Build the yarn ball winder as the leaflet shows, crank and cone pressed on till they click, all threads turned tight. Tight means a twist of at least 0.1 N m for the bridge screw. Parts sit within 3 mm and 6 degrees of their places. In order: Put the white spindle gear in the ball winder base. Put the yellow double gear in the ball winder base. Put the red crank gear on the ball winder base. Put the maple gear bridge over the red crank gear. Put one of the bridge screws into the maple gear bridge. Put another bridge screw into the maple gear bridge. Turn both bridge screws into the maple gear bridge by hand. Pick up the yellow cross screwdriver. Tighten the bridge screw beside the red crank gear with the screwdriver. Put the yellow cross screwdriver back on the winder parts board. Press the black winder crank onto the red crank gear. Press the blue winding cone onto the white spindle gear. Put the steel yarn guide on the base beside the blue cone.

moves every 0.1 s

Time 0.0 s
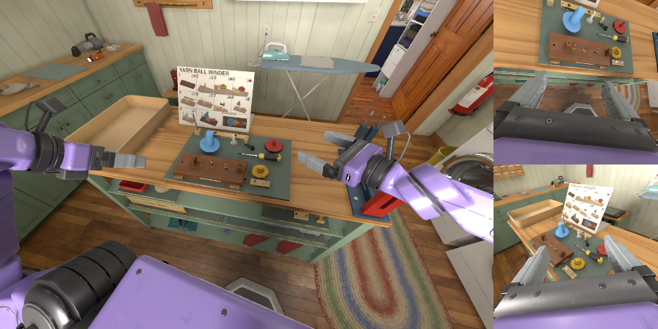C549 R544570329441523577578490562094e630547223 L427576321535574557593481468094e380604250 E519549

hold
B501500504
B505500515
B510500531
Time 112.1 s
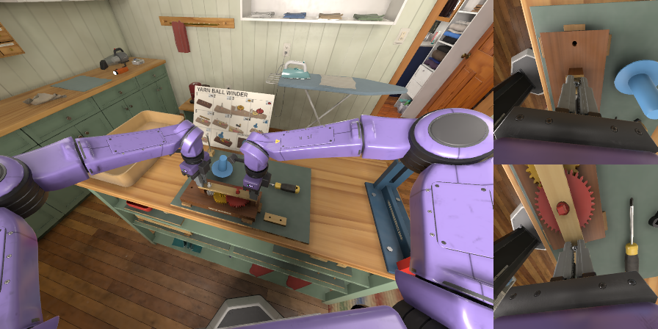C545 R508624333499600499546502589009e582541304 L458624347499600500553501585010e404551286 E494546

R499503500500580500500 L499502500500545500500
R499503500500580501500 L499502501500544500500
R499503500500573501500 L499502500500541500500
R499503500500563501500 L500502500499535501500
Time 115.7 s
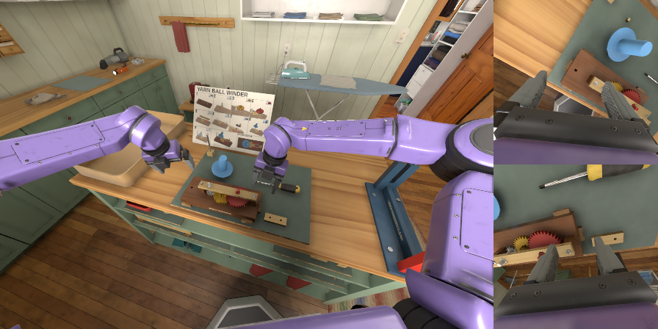C545 R517617337484598494592513463062e595543299 L441603347504595532599493509094e386545267 E494546

R514502508494525508500 L470476502520518500500
R514502508493525508500 L471477501520518499500
R514503508493525508500 L470476501520518499500
R513503508493525508500 L469476501520519499500
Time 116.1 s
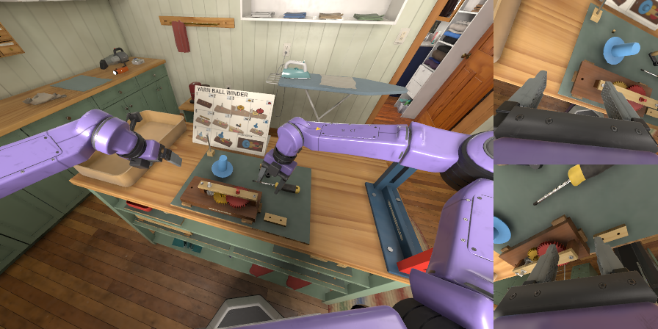C545 R521618340474596492578517440062e602546297 L432596348513586549599492488094e377550254 E494546

R513503509494525508500 L468475501520519500500
R513503508494525508500 L467474500520519500500
R513503509494525509500 L465474500519518500500
R513503508494525509500 L464474499518516500500
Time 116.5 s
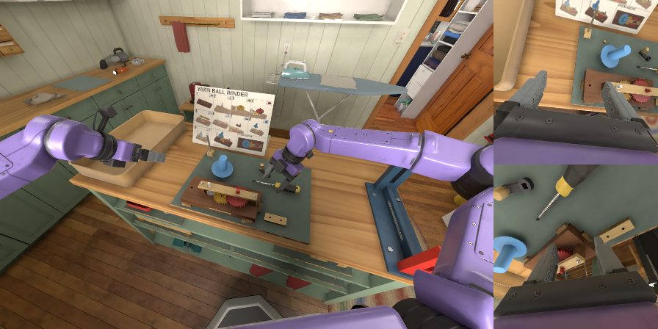C545 R525619343464593495558518421062e608550294 L422588348524575562595497468094e371559242 E494546

R512503508493525509500 L465476499515513499500
R512503509493525508500 L469480498511509499500
R513504509493525508500 L475485498506506500500
R514504510494525508500 L484491499503503500500
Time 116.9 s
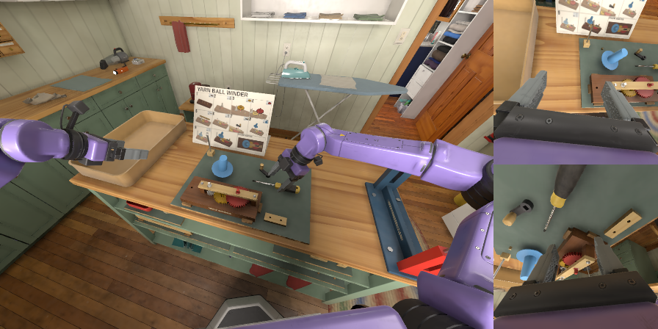C545 R529620345455589499534516407062e613554291 L413582347530567567591501458094e369565234 E494546

R514504510494525508500
R514504510494525509500 L497499500
R514505510493525509500
R515506511493525509500
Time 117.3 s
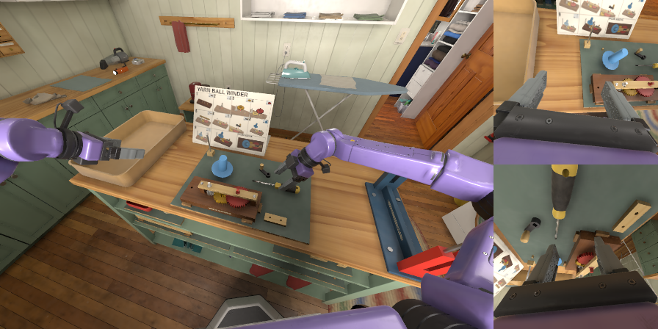C545 R533621348448585505508511401062e618557286 L412581347531567567590501457094e368565233 E494546

R516507511494525508500
R517508512494524508500
R518509511494524508500
R517510511494521507500
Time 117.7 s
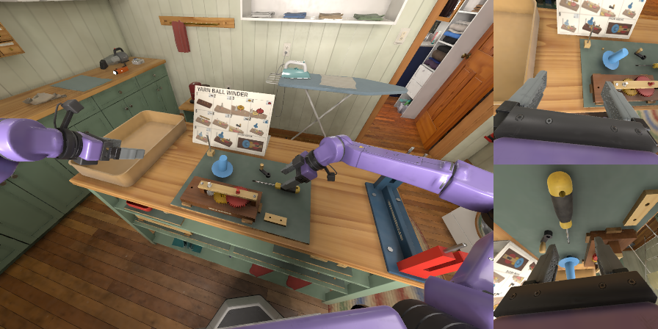C545 R538624352443581514482504402062e622561282 L411582347531567567590501457094e368565233 E494546

R515512510495519506500
R511513508497513504500
R508514505498509503500
hold
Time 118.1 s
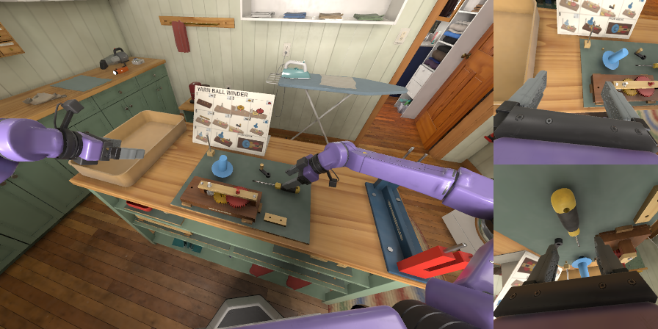C545 R541627354442579519469499405062e624563280 L411582347531567567590501457094e368565233 E494546

R502507501
hold
hold
hold
hold
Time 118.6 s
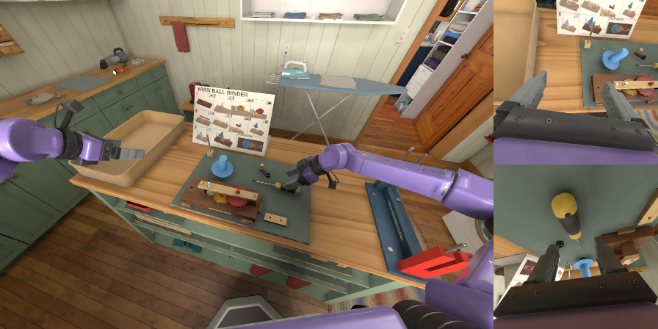C545 R542629354442579519467499405062e624564280 L412582347531567567590501457094e369565233 E494546

R504508499501499500500
R507516498501498500500
R509525498501497500500
R507529498
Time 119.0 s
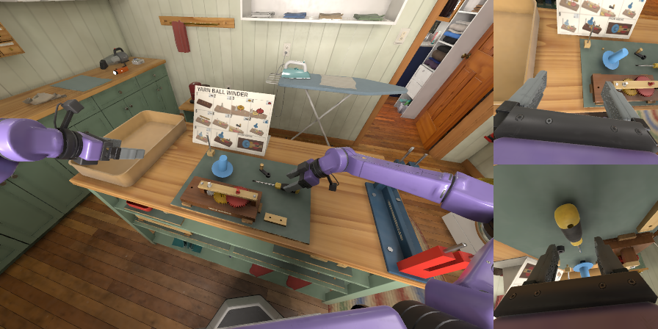C545 R543633354441579519469500405062e624565280 L412582347531567567590501457094e369565233 E494546

R504528499
R502524499
R501516500
hold
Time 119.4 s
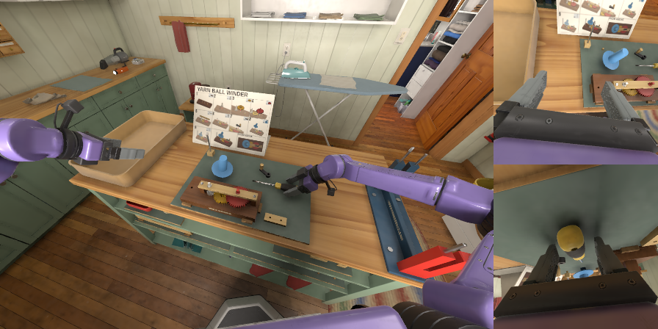C545 R544640354441579518470500405062e624567281 L412582347531567567590501457094e369565233 E494546

hold
R500501500
hold
R500500500500500500460
R500500500500500500460
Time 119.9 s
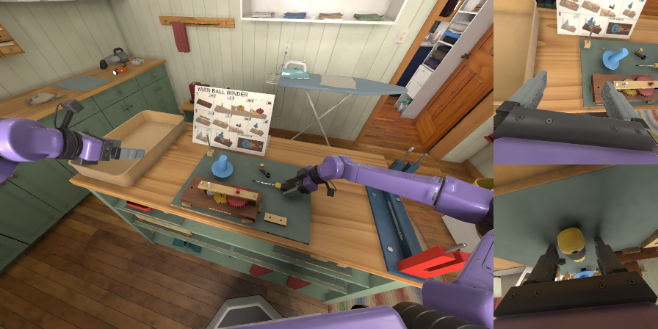C545 R544641354441579519470500405056e624567281 L412582347531567567590501457094e369565233 E494546

R500500500500500500460
R500500499500500500467
hold
hold
R500500500
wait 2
R500490500
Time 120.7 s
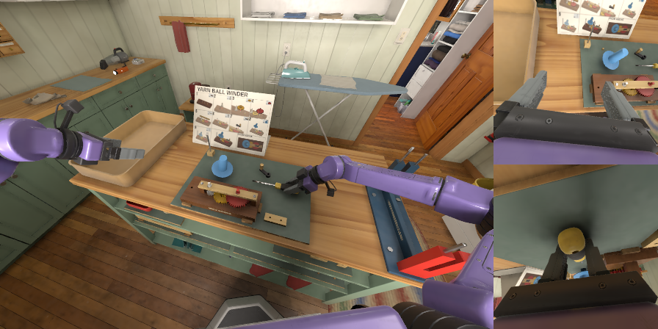C545 R544641354441579519470500405032e624567281 L412582347531567567590501457094e368565233 E494546

R500478500
R500459500
R500444500
R500433500
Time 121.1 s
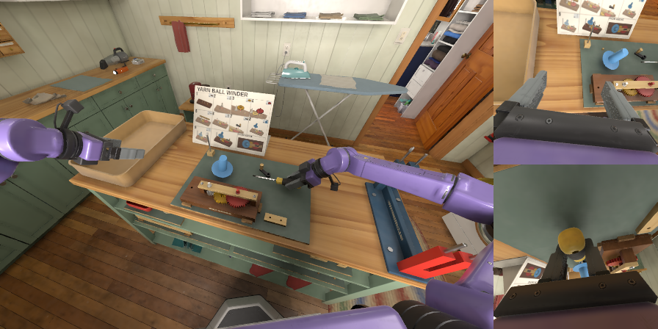C545 R544630354441579519470500405032e625565279 L411582347531567567590501457094e368565233 E494546

R500429500
R500433500
R500441499
R500454499
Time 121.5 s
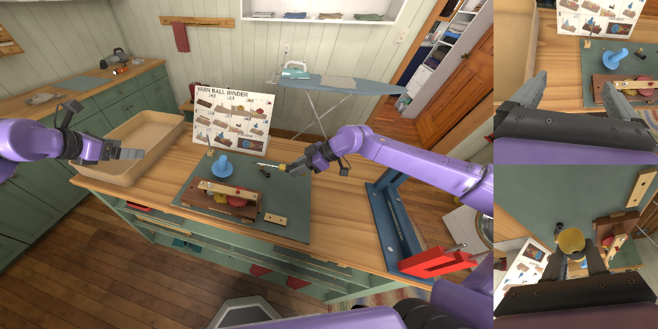C545 R544610354441579519470500405032e626561276 L412582347531567567590501457094e369565233 E494546

R500466499
R500479500
hold
hold
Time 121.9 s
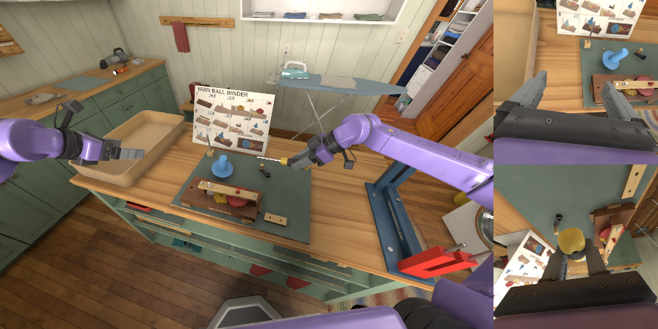C545 R544604354441579518470500405032e626559275 L412582347531567567590501457094e368565233 E494546

hold
hold
B499500500
B491500500
B475500500
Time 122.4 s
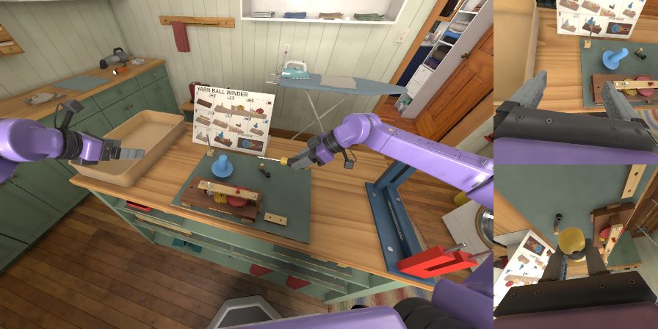C545 R544604353441579518470500405032e626559275 L412582347531567567590501457094e369565232 E494546

B459500500
B449500499
B447500499
B453500499
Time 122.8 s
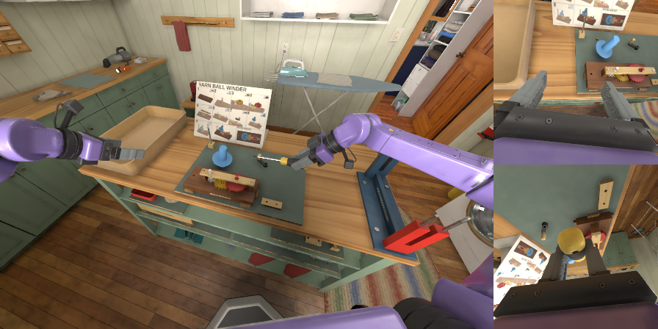C545 R544603354441579519470500405032e625559277 L411581348531567568590501457094e368565234 E494546

B467500500
hold
hold
hold
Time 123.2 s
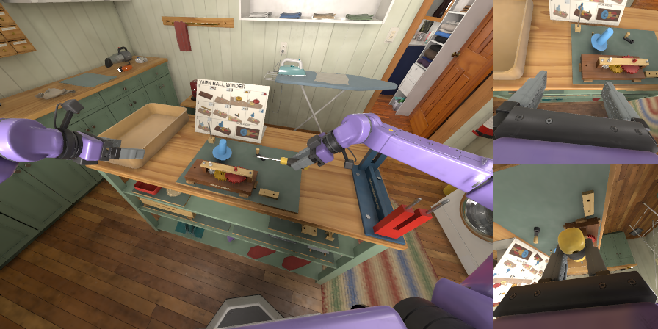C545 R544603354441579519470500405032e626559276 L411581347531567568591501458094e368565234 E494546

hold
hold
R500497497
R499492499501499500500
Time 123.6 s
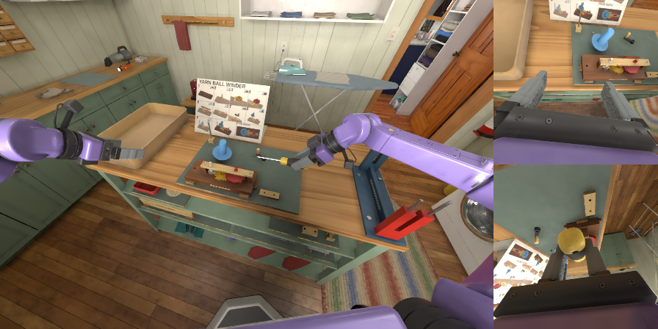C545 R544603354441579519470500405032e626559276 L411581347531567568590501457094e368565234 E494546

R497486502502497499500
R494481502506493496500
R491480501510488494500
R488483500513484492500
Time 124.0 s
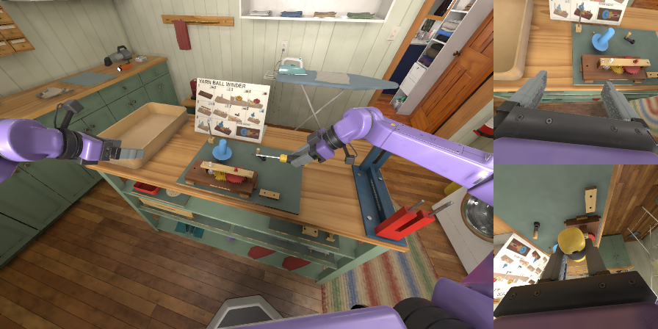C545 R543599354442579519475505403032e625557276 L411582347531567567590501457094e368565233 E494546

R487486501515482491500
R487488502516481490500
R487489502517480490500
R488490502517480490500
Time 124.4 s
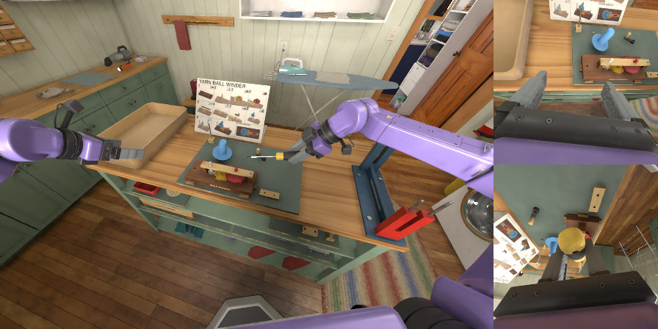C545 R539595354446582521495522403032e622553278 L412582347531567567590501457094e368565233 E494546

R488491501517480490500
R488492502517480490500
R488492502517480489500
R488492502517480489500
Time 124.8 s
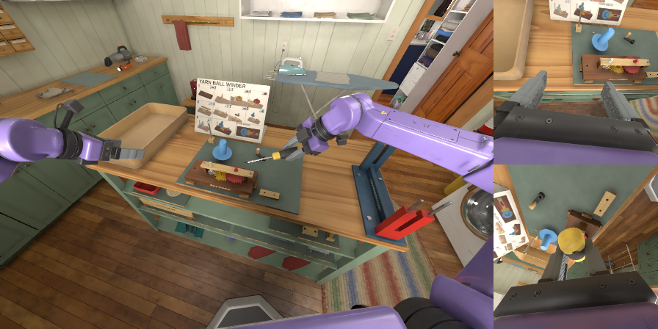C545 R536593355450583525518538409032e620551280 L412582347531567567590501457094e368565233 E494546

R489492502517480489500
R489492502516480490500
R489493502516480490500
R489493502516480490500
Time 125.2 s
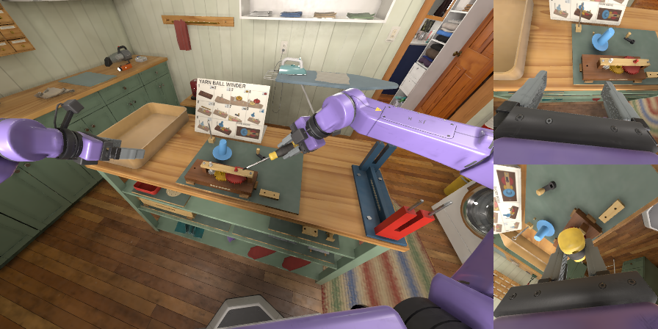C545 R532590356454584529541549423032e618548282 L412582347531567567590501457094e369565233 E494546

R489494502517480490500
R489494502517480490500
R490493502517480490500
R490493502517480490500
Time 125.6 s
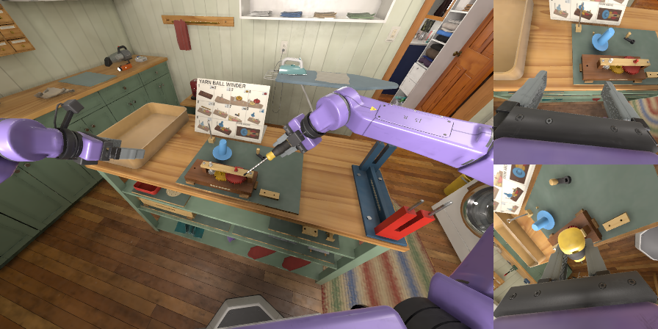C545 R529589356456583534561555443032e616546283 L412582347531567567590501457094e369565233 E494546

R489493502516480490500
R489494502516480490500
R488494502516480490500
R489493503517480490500
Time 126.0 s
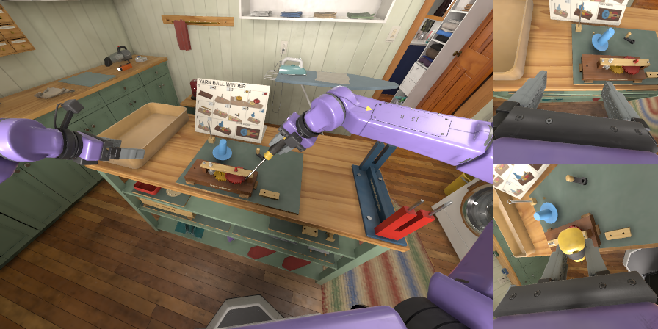C545 R526587357458582539576556467032e615544283 L412582347531567567590501457094e369565233 E494546

R488493502517480489500
R488493502517480490500
R488493502517480490500
R488493502516480490500
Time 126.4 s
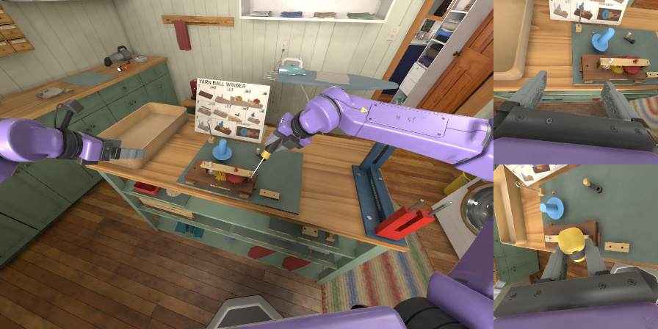C545 R522585358458579545586550493032e614543284 L412582347531567567590501457094e369565233 E494546

R488493502517480490500
R487493502516480489500
R486493502517480490500
R486493502517480490500
